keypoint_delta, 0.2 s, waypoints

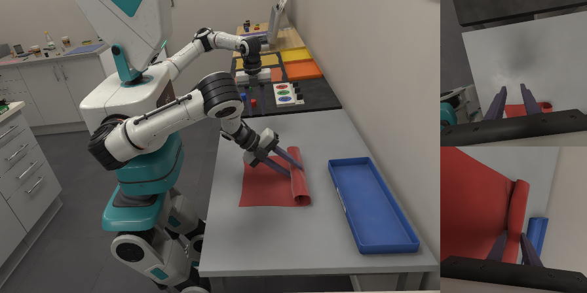R 154 637 849, 73 68 -8, 68 -73 -6, 36. L 68 539 1131, 0 100 0, 100 0 -9, 38. Base. Camera 672, -8 51 86, 99 15 0

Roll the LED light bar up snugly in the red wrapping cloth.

R497510501509499501520468499 L500500500 B500500500
